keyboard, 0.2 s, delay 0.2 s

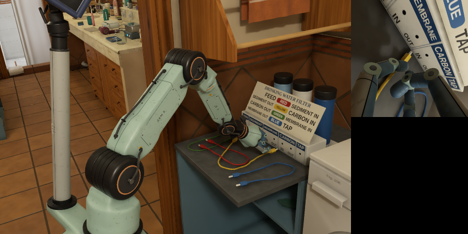R 324 719 1271, 71 61 35, 66 -39 -64, 16, tips 0 -11 140, -17 -10 105, -15 9 147. Base. Camera 1487, -3 41 91, 100 7 0

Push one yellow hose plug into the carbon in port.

> d4 f12 w3 x1
